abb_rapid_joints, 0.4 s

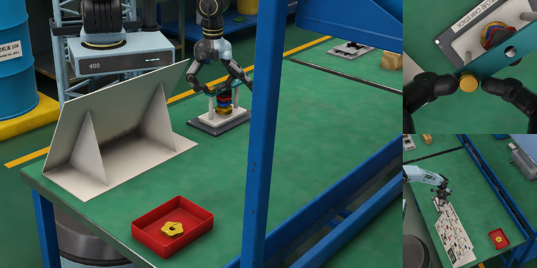R joints 6 21 42 127 -21 39 -28, 487 256 976, 0 2 -100, 20 98 2, 27, tips 0 -26 157, 30 125 157, 0 24 160, -30 125 157. Torso joints 484. Base. Camera 1905 -309 1640, -83 31 -47, 34 94 2
MoveAbsJ [6.2,20.6,42.1,126.5,-20.7,39.0,-28.1], vmax, fine, tool0;
g_MoveTo 26.9;
Set_thumb [0.0,-26.3,157.3];
Set_index [30.3,124.5,157.0];
Set_middle [0.0,23.9,159.9];
Set_ring [-30.3,124.6,156.7];
Set_torso [484.5];
Set_base [0.0,0.0,0.0];

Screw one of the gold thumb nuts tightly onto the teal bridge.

MoveAbsJ [5.7,20.5,41.5,126.5,-20.3,38.9,-26.1], vmax, fine, tool0;
g_MoveTo 7.5;
Set_thumb [0.0,-22.5,155.6];
Set_index [30.3,120.5,160.0];
Set_middle [0.0,16.3,157.1];
Set_ring [-30.3,120.6,160.7];
Set_base [0.1,0.0,0.0];
